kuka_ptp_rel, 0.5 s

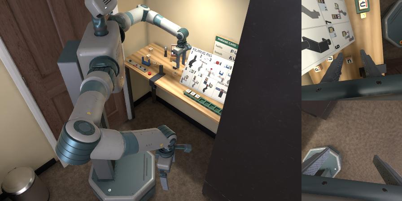R joints 2 109 -30 133 82 -54 56, 356 -506 285, 8 -2 -100, -26 -96 0, 128. L joints 53 70 -72 107 73 -77 -11, 496 462 163, 0 0 -100, -74 -67 0, 50. Torso joints 889. Base. Camera 316 -1027 1249, -3 71 -70, 100 0 -4

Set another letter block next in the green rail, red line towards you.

R: PTP_REL {A1 -0.09, A2 -0.11, A3 0.16, A4 -0.08, A5 0.03, A6 -0.13, A7 -0.04}
L: PTP_REL {A1 -6.32, A2 13.46, A3 -0.11, A4 -5.82, A5 8.03, A6 11.11, A7 -19.97}
